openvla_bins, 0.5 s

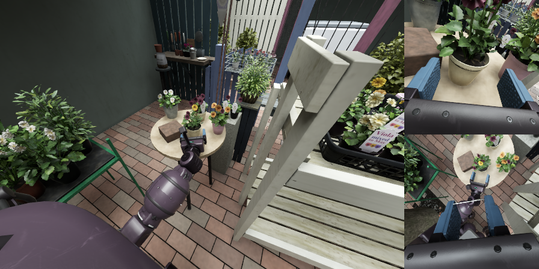R 47 -282 251, -32 32 89, 91 -15 39, 39. L -39 -1 651, 1 -62 78, 99 -11 -10, 89. Camera 1240, 0 -74 -67

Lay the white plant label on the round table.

131 145 124 125 113 115 95 133 109 70 172 186 126 242
